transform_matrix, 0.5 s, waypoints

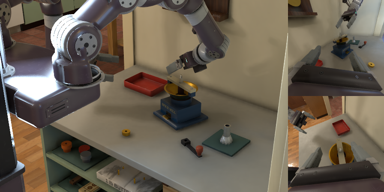R 566 -160 219, 24 77 -59, 95 -30 0, 94. L 478 91 173, 52 -85 -8, -82 -48 -32, 94. Base. Camera -704 -1054 896, 68 57 -46, 64 -77 -2
right matrix: 0.178 0.955 0.239 0.566 0.568 -0.298 0.768 -0.160 0.804 -0.001 -0.595 0.219; gripper: 0.094
left matrix: -0.232 -0.820 0.523 0.478 -0.231 -0.476 -0.848 0.091 0.945 -0.318 -0.078 0.173; gripper: 0.094
base: 0.000 0.000 0.000

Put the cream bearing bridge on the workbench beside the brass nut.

right matrix: 0.164 0.957 0.239 0.585 0.549 -0.290 0.784 -0.144 0.819 0.003 -0.573 0.208
left matrix: -0.233 -0.820 0.523 0.478 -0.232 -0.475 -0.849 0.091 0.944 -0.319 -0.079 0.173
